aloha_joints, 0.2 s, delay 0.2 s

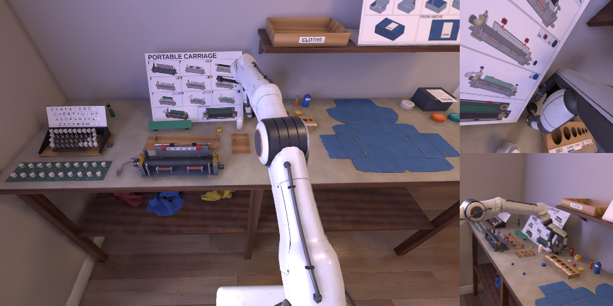R joints -7 56 43 -45 63 24, 902 29 29, -4 -8 -100, 91 -42 -1, 24, tips 21 34 177, 22 98 178, 8 62 106, -14 57 94, -30 55 84. Torso joints 409. Base. Camera 24 155 628, 71 -2 -71, -2 -100 0
[-0.118, 0.973, 0.748, -0.778, 1.107, 0.413, 0.18, 0.021, 0.034, 0.177, 0.022, 0.098, 0.178, 0.008, 0.062, 0.106, -0.014, 0.057, 0.094, -0.030, 0.055, 0.084, 0.409, 0.000, 0.000, 0.000]

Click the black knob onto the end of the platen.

[-0.117, 0.972, 0.764, -0.778, 1.086, 0.430, 0.18, 0.021, 0.034, 0.177, 0.021, 0.098, 0.178, 0.008, 0.062, 0.105, -0.014, 0.057, 0.093, -0.030, 0.056, 0.084, 0.409, 0.000, 0.000, 0.000]
